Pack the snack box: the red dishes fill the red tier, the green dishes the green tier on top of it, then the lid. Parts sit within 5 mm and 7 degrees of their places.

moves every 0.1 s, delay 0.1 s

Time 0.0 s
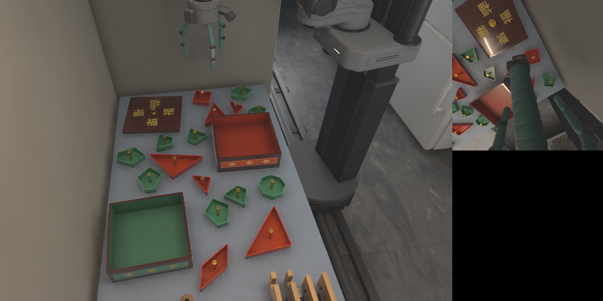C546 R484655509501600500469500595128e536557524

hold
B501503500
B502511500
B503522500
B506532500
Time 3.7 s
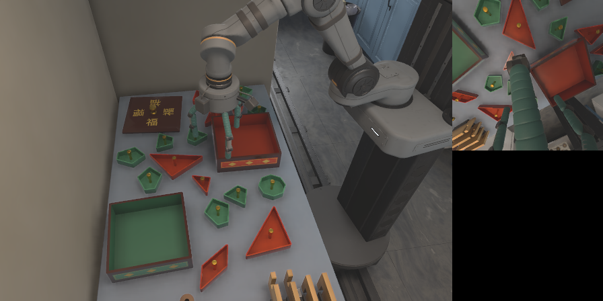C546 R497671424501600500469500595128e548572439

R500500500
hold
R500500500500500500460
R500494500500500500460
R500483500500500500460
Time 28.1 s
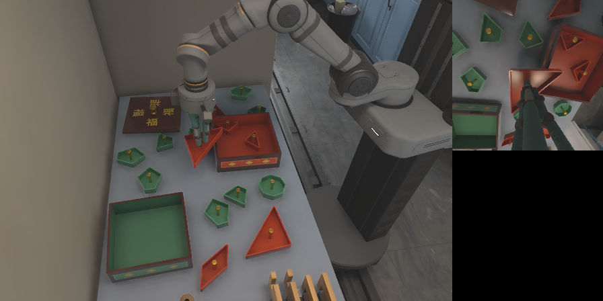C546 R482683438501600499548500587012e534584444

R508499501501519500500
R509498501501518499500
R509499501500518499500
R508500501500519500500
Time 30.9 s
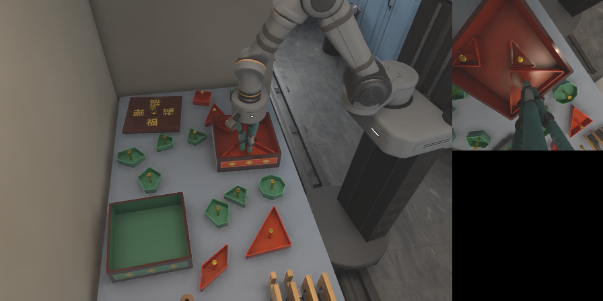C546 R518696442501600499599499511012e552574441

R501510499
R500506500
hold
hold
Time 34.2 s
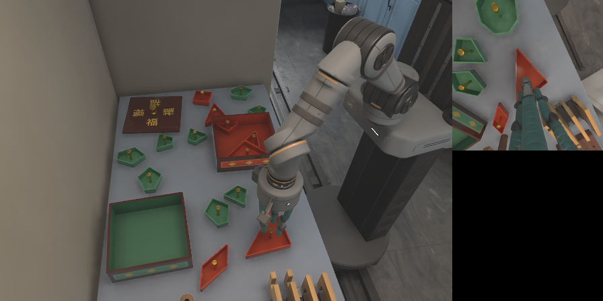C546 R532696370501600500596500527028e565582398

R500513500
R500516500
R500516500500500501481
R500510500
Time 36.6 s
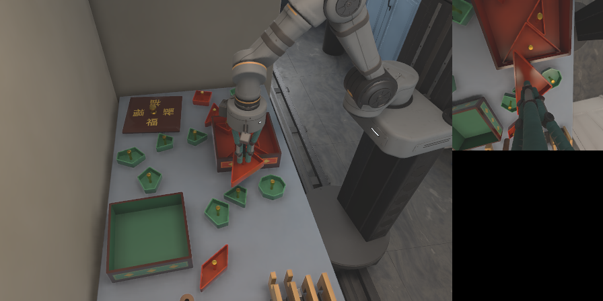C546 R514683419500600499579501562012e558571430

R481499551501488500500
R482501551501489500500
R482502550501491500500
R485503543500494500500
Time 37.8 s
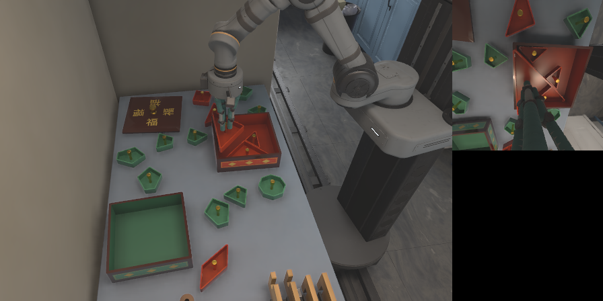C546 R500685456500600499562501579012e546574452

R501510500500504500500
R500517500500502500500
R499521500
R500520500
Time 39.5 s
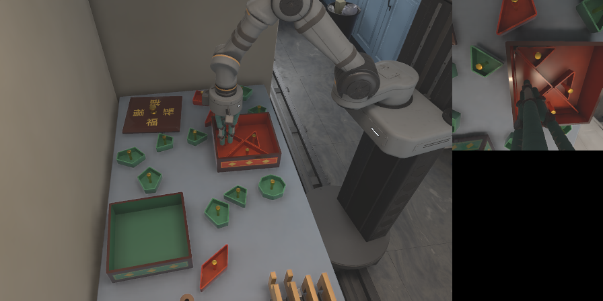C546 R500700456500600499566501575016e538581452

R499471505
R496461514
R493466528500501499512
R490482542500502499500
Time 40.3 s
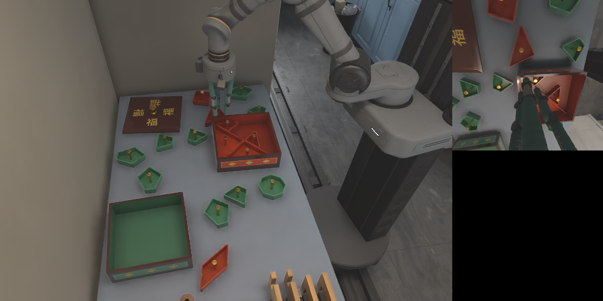C546 R494685479501600499568500573028e541577467

R490522540
R494523524
R497517509
R499507502
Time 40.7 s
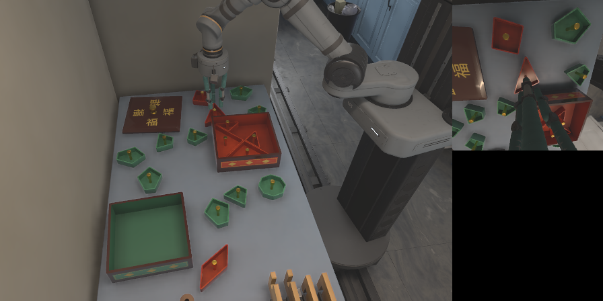C546 R490695496501600498569500572028e533585479

R500501500501501501500
hold
hold
R499507500
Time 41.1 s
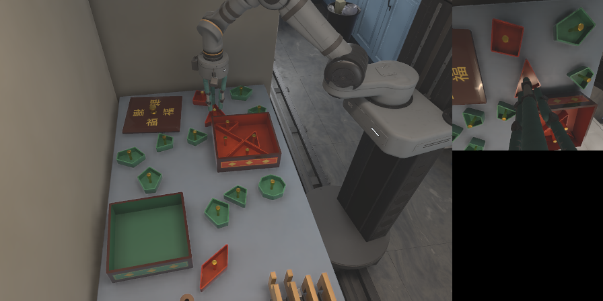C546 R490697496500600499570500572028e533586480

R499514501
R500517500
R500515500500499500480
R500509500
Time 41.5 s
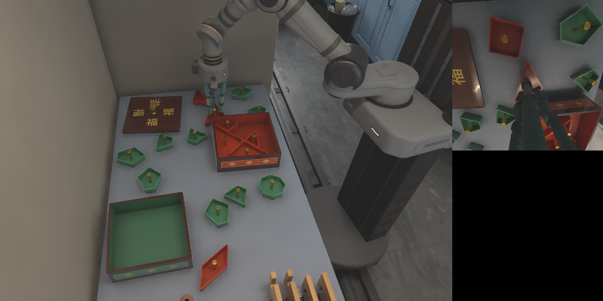C546 R490701496500600499570500572028e531589480

R499503500
hold
hold
hold
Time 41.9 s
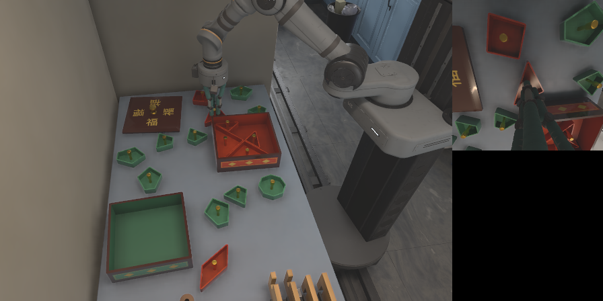C546 R490704496501600499569500572013e530590481

R500490500
R500477500
R501464500500495500500
R502457499500489500500
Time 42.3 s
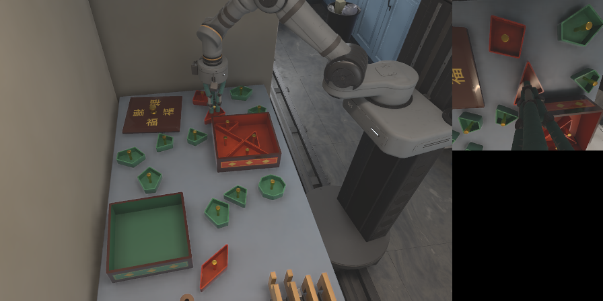C546 R490701496500600499569500572012e532588480

R504461498500485500500
R508469496500482499500
R514476493500481499500
R519481490499481499500
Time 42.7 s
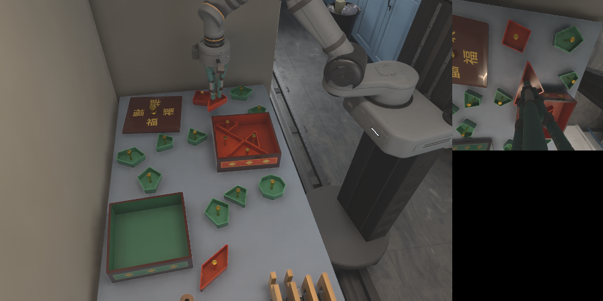C546 R491683495500600500552500585012e539579478

R523487487499481499500
R525493486500481499500
R526498485500481500500
R527501486500481500500
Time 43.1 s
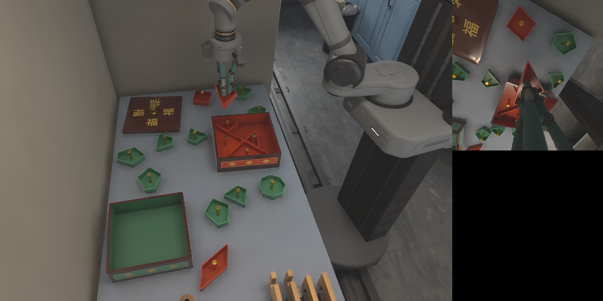C546 R501677490500600499525501597012e548571474

R527503486500481499500
R526505486500481499500
R526506485500481499500
R526507485500481499500
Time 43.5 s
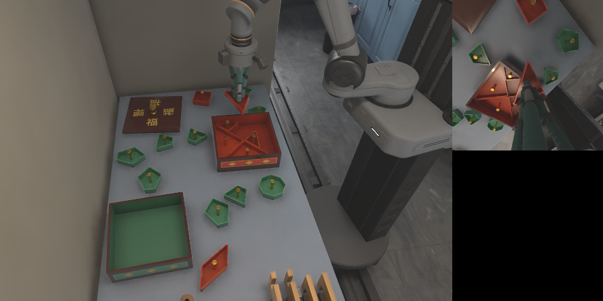C546 R513678484500600500496500600012e556567469

R528508485500481499500
R529509485500483499500
R524511486500488499500
R518511489499494499500
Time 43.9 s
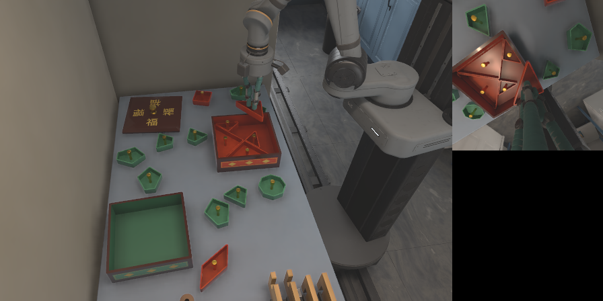C546 R525681478500600500468500595012e563564466

R510507495
R503502499500500500500
hold
R500500500
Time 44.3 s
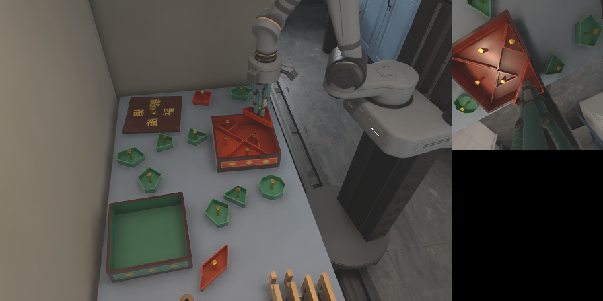C546 R530685475501600499463501593012e564564465

hold
R500503500
R500508499
R500514499
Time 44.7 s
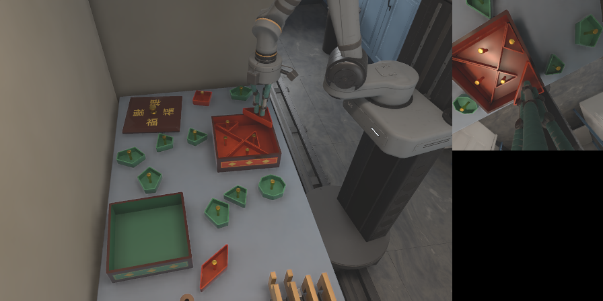C546 R530685475501600500463501593012e563564465

R500519500
R500521501
R500520500e482511502
R501517500500499500500e486511499
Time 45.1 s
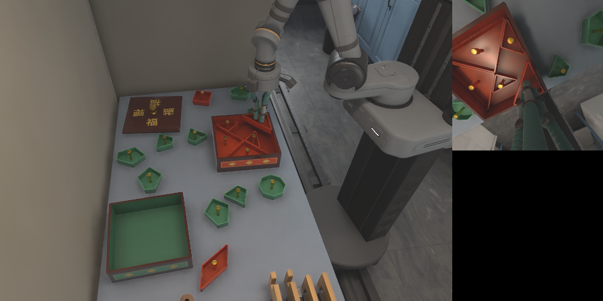C546 R530693475501600500463501593012e556567467

R502514501e490510500
R501510501
R500506501
hold
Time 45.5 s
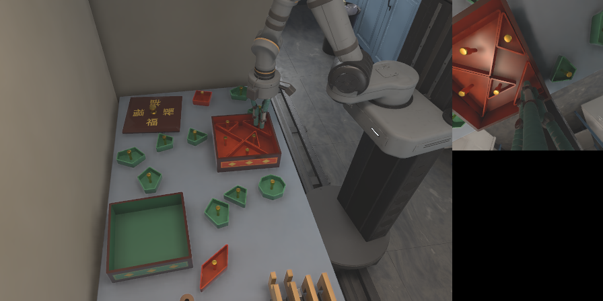C546 R530699475501600500462501593012e551571467

hold
R500501500500500500510
R500501500500500500504
hold
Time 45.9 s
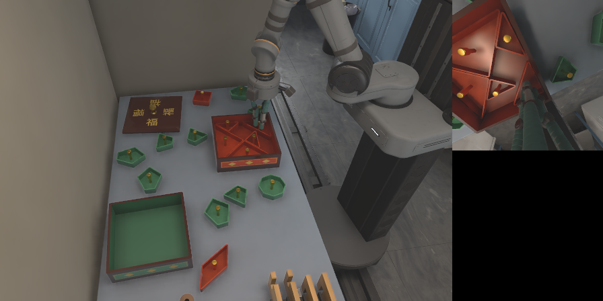C546 R530700475501600500462501593013e550571467

hold
R500498500
R500491500
R499482501e518492490
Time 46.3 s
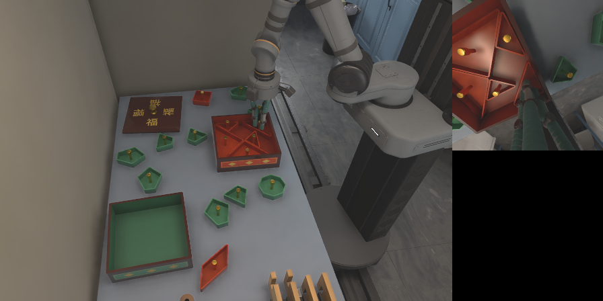C546 R530700475501600500462501593016e550571467

R495470505
R490463509500500500512
R478471520
R468485530500501499500
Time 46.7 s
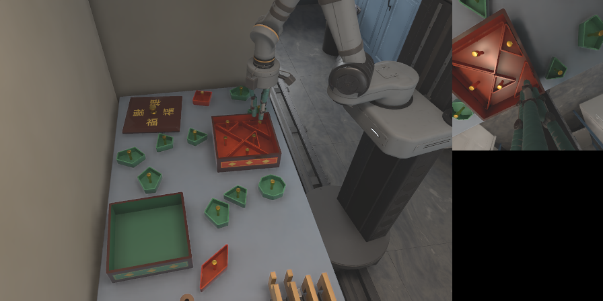C546 R529690476500600500462500593016e560566464

R463497534
R462504534500501500500
R463507534
R463508534
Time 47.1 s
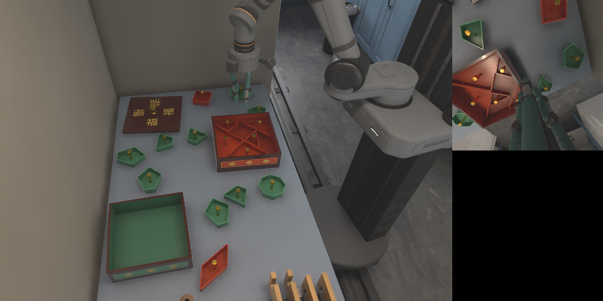C546 R515684489502600500463501593028e551571473

R463509534500501501500
R463510534
R462511534
R462511533
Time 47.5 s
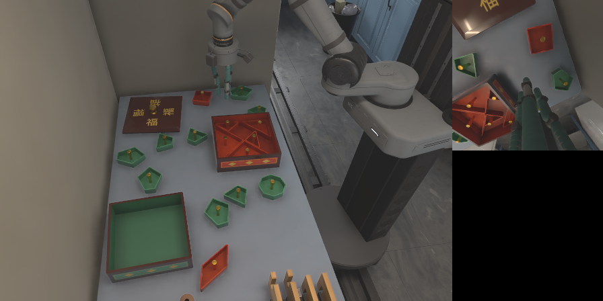C546 R497688505502600499464502593028e539581485

R463512533
R466513531500501502500
R475513523
R484511514
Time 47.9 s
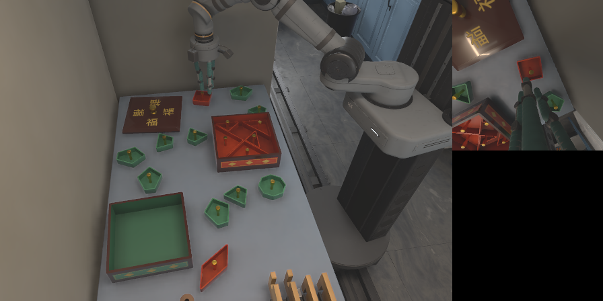C546 R481694519502600499465502594028e529596496

R492506506
R497502502501500501500
hold
hold
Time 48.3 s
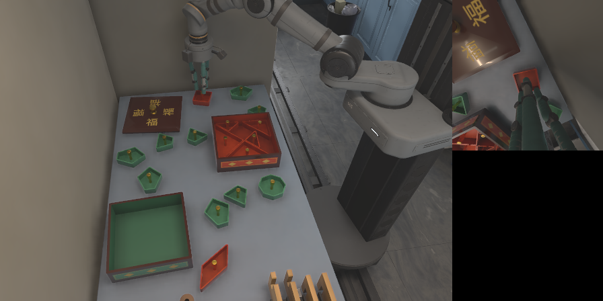C546 R477697522501600499465501594028e526601499

R500507500
R500514500
R499517500
R499516500500500500481
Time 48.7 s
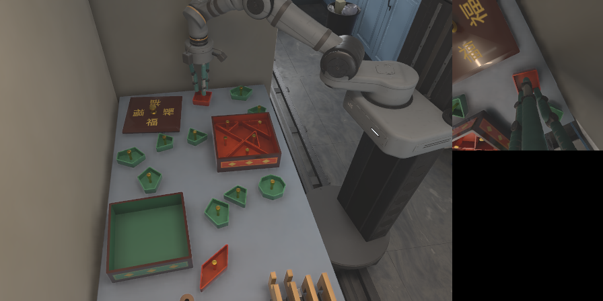C546 R477700523501600499465501594028e525603499

R500510500
hold
R500500500
hold
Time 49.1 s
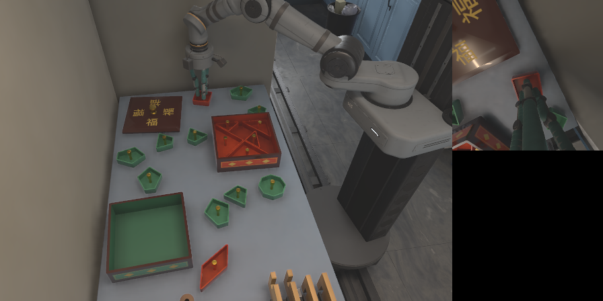C546 R477704523501600499465501594017e524605500

hold
hold
R500500500500500500496
hold
hold
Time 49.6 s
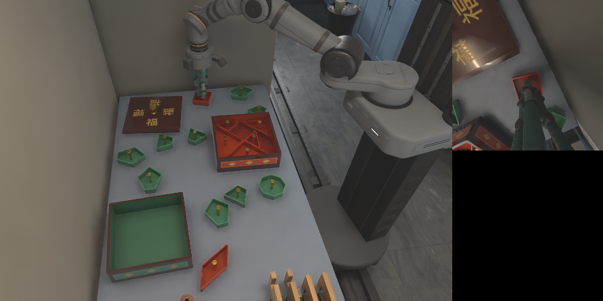C546 R477704523501600499465501594012e524605500

R500491500
R501481498
R509473488500502500500
R517470476500504500500
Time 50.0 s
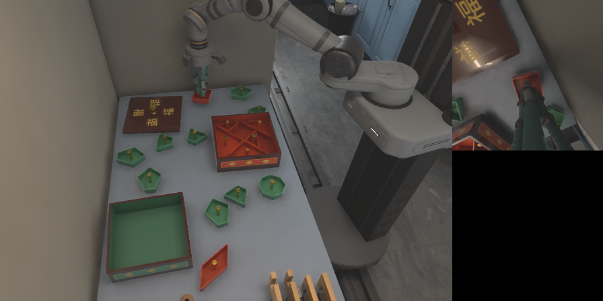C546 R477700522500600499465501594012e525603499

R523474466500508499500
R527480461500511499500
R529485459500512499500
R530487458499513499500
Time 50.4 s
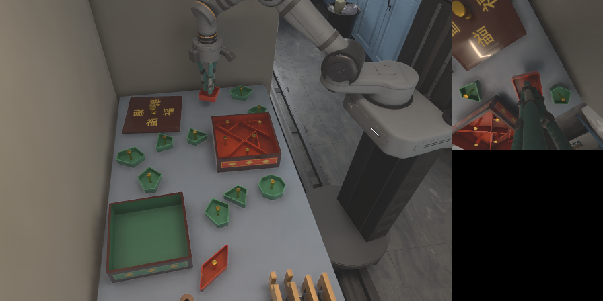C546 R486689509499600500476500597012e534587488

R530488458499513498500
R530488458500513498500
R529489458500513499500
R530491457499513499500
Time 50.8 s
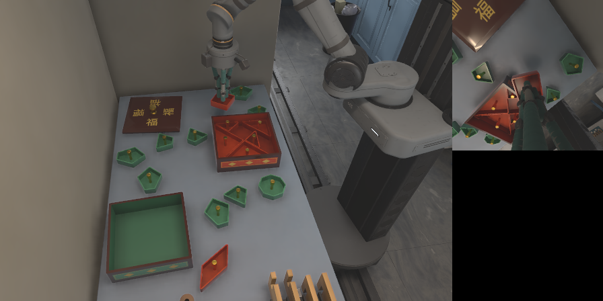C546 R499684491500600500495500600012e544575474

R530495458499512499500
R528500460500510499500
R519507472500506499500
R510512485
